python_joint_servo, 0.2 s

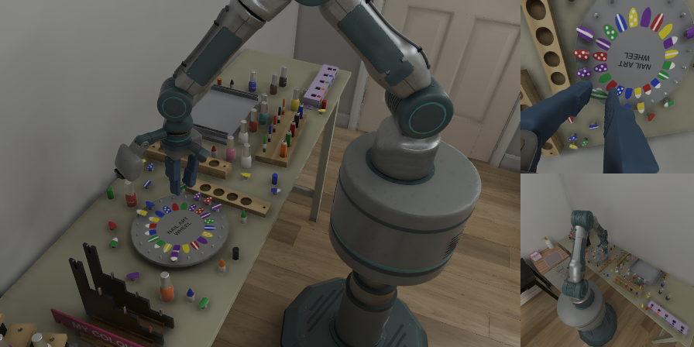R joints -45 39 103 4 35 48, 424 402 886, 1 7 -100, 11 99 7, 25. Torso joints 189. Base. Camera -248 969 1672, 46 -61 -64, -78 -63 5
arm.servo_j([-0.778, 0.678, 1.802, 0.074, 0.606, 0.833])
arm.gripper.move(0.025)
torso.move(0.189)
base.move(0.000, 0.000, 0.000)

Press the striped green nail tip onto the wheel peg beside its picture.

arm.servo_j([-0.858, 0.742, 1.688, 0.061, 0.643, 0.978])
arm.gripper.move(0.000)
